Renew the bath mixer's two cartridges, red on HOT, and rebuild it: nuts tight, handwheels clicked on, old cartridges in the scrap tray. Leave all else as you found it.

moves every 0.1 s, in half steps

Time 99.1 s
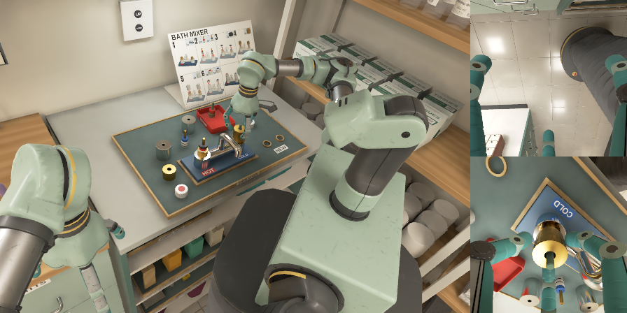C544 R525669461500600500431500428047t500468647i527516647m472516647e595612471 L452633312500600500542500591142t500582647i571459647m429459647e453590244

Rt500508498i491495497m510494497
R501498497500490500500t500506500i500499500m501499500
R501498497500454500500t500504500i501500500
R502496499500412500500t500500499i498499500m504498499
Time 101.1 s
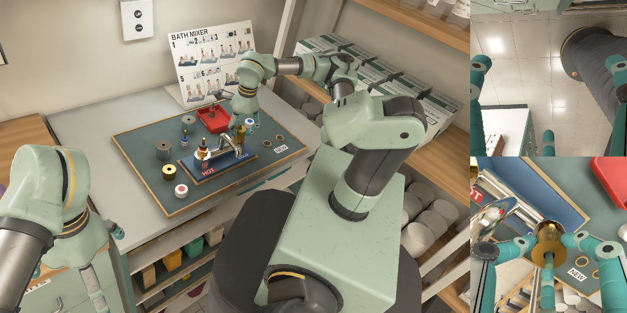C544 R525669461500600500558500581036t500475646i524511646m476512646e595609471 L452633312500600500542500591142t500582647i571459647m429459647e453590244

R505496502501340502500
R505496502501342502500
R504496503500342500500i480493492m521492491e496488500
R504496503500342500500
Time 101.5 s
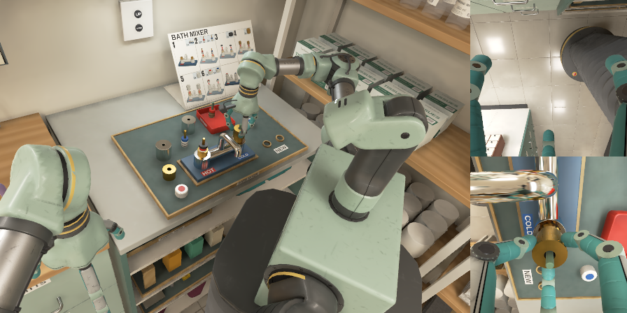C544 R525669461500600499481501598036t500475646i525511646m478513646e595609471 L452633312500600500542500591142t500582647i571459647m429459647e453590244

R501496502502340499500i478494491m520492491
R501496502501348502500
R501496502501386502500
R501496502501430502500
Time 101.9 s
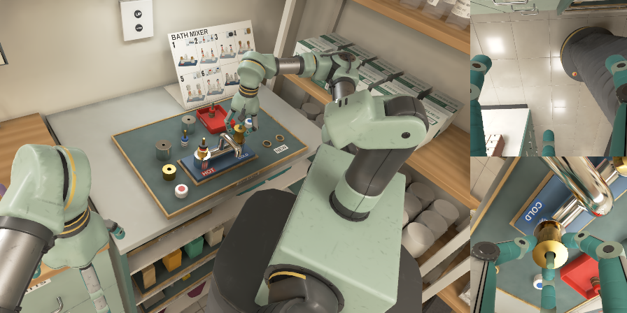C544 R525669461500600499421500561036t500476645i524513646m477513646e595607471 L452633312500600500542500591142t500582647i571459647m429459647e453590244

hold
hold
hold
hold
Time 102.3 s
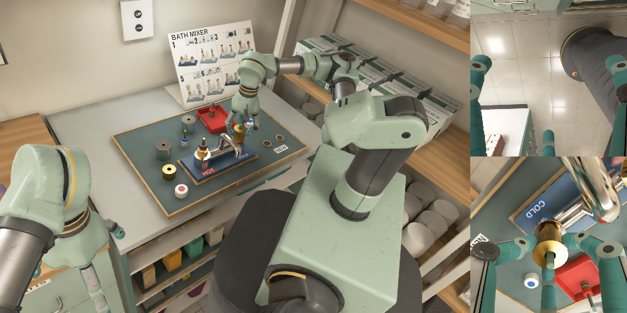C544 R525669461500600499415500553036t500476645i524513646m477513646e595607471 L452633312500600500542500591142t500582647i571459647m429459647e453590244

R501496502502502499500t500510496i484494494m516493493
Rt500504499i494498498m506497498
Rt500499500i501500500m499500500
R501496502500510500500t500498500i501501500m498501500
R500496500500548500500t500497500i502502500m497502500
